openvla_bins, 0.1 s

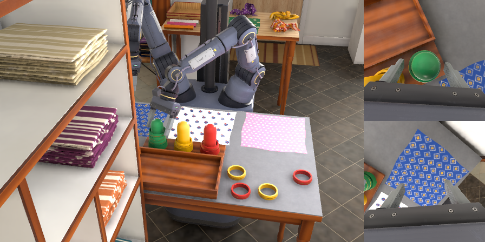R -225 -158 1628, -11 87 49, -47 -48 74, 84. L -94 29 1502, -30 94 16, -77 -34 54, 84. Base. Camera 940, -2 -84 -55

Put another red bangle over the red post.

128 128 128 128 128 128 194 132 117 126 128 128 128 195 128 128 128
